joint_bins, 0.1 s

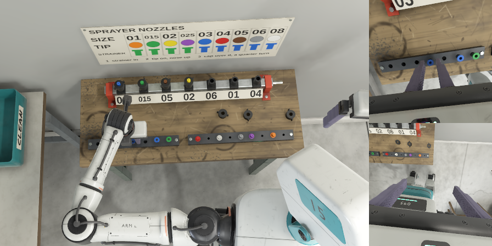R joints 152 22 -95 80 -34 115 -112, 300 -100 494, 0 0 -100, 0 -100 0, 128. L joints 92 98 -100 113 87 -84 21, 319 489 52, 0 0 -100, 10 -99 0, 30. Torso joints 386. Base. Camera 46 279 1399, 25 2 -97, 6 -100 -1

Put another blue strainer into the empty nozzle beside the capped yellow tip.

128 128 128 128 128 128 128 255 128 128 128 128 128 129 128 60 128 128 128 128
